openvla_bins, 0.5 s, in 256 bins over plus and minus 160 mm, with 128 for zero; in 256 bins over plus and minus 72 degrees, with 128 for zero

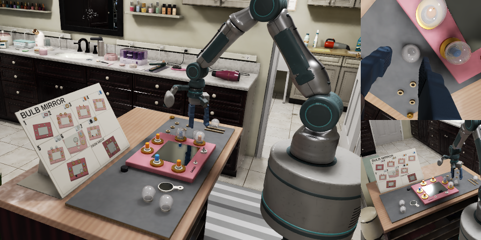R 56 21 1378, -7 93 37, -97 3 -24, 54. Base. Camera 609, 6 -93 -37

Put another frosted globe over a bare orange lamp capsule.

127 157 140 128 128 128 153 128 128 128
